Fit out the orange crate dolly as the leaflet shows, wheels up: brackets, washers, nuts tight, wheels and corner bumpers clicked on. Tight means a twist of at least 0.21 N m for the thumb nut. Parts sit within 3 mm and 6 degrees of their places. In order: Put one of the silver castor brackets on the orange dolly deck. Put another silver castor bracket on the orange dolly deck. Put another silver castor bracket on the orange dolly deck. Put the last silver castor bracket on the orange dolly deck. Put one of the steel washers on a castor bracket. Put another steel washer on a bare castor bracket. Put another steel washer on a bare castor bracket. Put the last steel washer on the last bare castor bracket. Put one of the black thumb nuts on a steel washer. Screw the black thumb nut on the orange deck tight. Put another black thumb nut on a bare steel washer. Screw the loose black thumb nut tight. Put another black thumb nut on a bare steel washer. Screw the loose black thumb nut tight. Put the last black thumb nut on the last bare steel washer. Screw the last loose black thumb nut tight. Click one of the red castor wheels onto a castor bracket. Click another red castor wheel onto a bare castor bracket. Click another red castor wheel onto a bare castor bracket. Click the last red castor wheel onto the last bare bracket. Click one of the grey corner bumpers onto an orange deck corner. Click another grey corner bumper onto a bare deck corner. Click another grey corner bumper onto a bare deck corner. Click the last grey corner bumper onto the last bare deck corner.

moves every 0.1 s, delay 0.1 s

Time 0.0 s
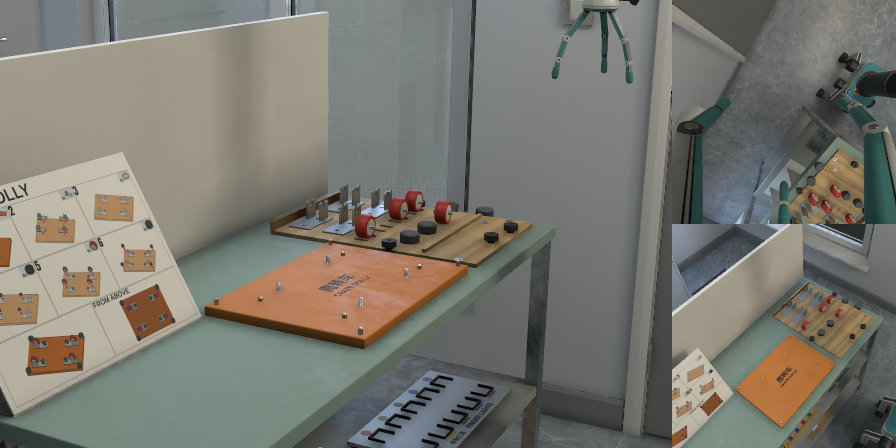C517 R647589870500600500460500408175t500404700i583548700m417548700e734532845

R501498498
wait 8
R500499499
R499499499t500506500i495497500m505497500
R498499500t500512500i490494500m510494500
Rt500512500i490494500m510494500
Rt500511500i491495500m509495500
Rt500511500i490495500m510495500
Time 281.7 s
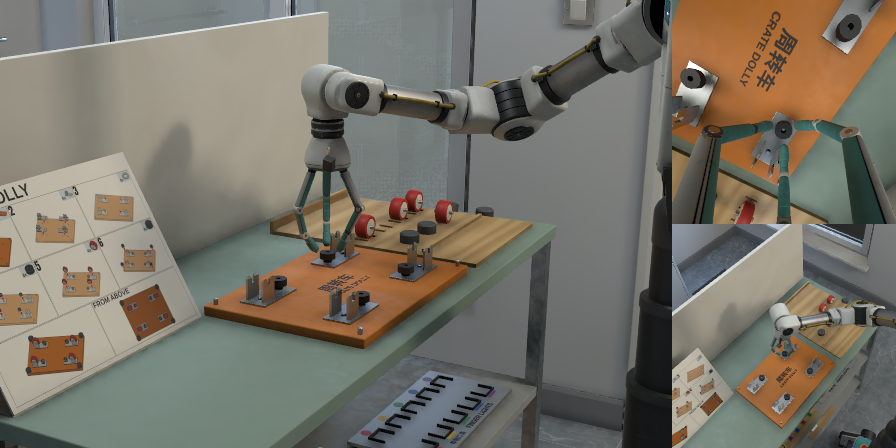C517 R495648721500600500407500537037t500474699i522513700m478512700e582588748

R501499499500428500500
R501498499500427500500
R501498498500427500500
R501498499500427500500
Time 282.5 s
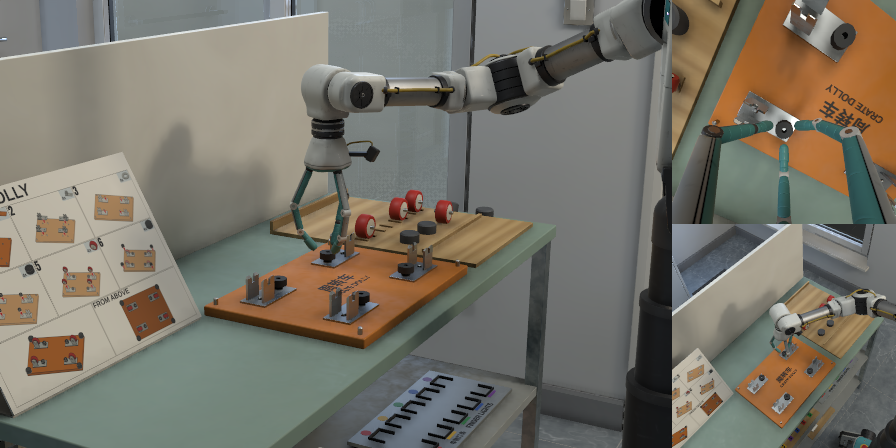C517 R495648722500600500464500407037t500474699i522513700m478512700e581578755

R501498499500427500500
R501499498500429500500
R501499499500437500500
R501501499500448500500
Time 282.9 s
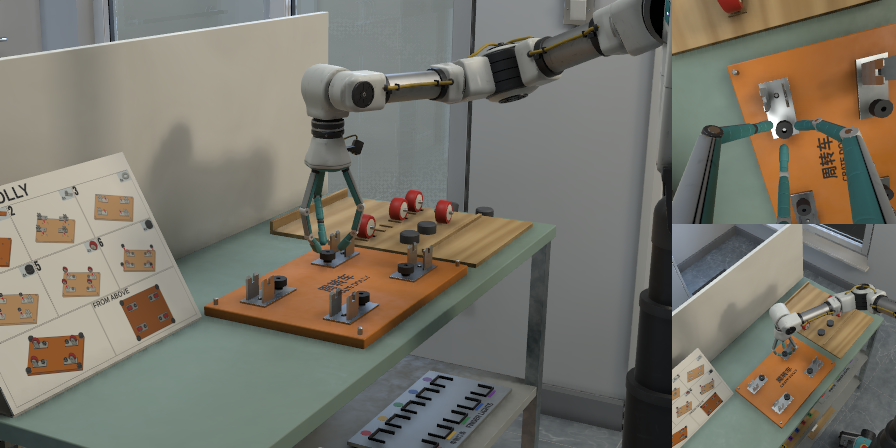C517 R495648722500600500542500409037t500474699i522513700m478512700e580573757

R500505499500466500500
R501510499500481500500
R501509498
Rt500502500i498498500m503498500
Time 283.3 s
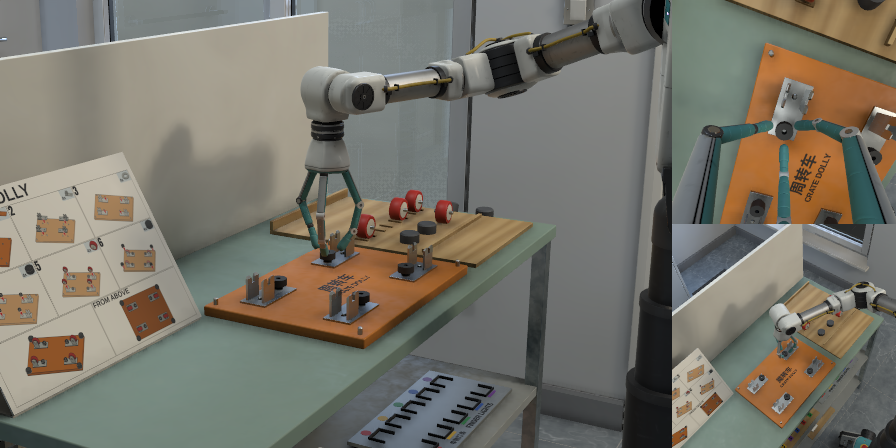C517 R495650722500600500578500438037t500474699i522513700m478512700e580572758

R501502499t500508500i493496500m508496500
Rt500511500i491495500m505497500
Rt500504500i495498500m505497500
Rt500502499i495497498m506497498
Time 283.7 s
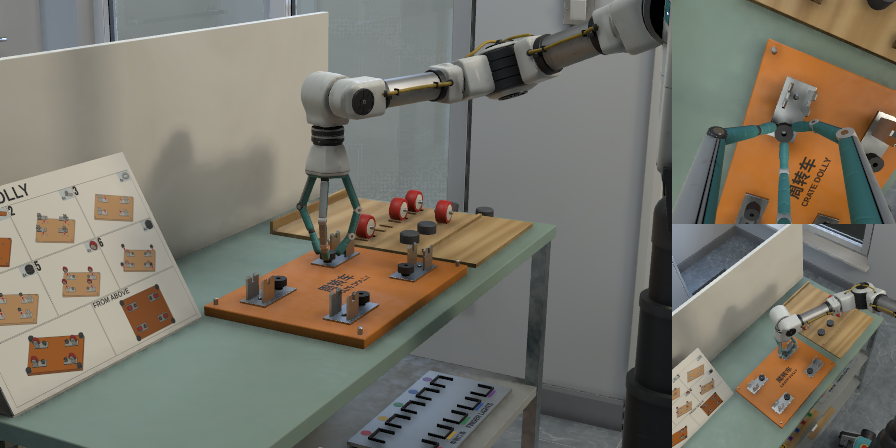C517 R495651721500600500579500439026t500481699i517510700m483510700e580572758

Rt500510496i485491494m517490494
Rt500519493i475485489m526485489
Rt500521492i472484487m529483487
Rm528483487
Ri474483488
hold
R501500499
R500502499
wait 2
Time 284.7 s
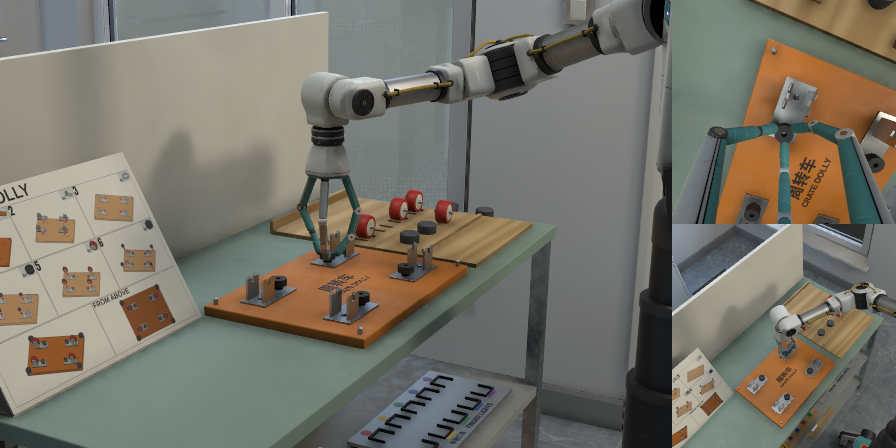C517 R495652721500600500579500439022t500483698i515510699m485510699e580572758

hold
R501501499500510500500
R501501499500519500500
R501501499500527500500
